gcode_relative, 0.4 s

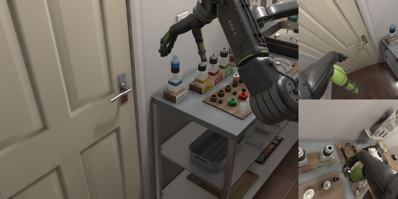R 465 -390 178, -1 0 -100, 48 -88 -1, 8, tips 14 34 124, 24 57 126, 6 58 125, -10 41 60, -22 41 54. L 462 338 443, 0 0 -100, -100 0 0, 96, tips 15 12 123, 21 -106 124, 4 -106 125, -13 -107 122, -28 -104 102. Base. Camera 104 1101 831, 45 -71 -54, -86 -52 -4

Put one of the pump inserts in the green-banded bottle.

T1 G91 G1 X61.5 Y5.4 Z54.6 A0.0 B0.0 C0.0 S0.0
T1 M100 (index) 0.3 -1.2 -0.8
T1 M100 (ring) 0.0 0.7 -1.0
T2 G91 G1 X0.5 Y0.5 Z-0.3
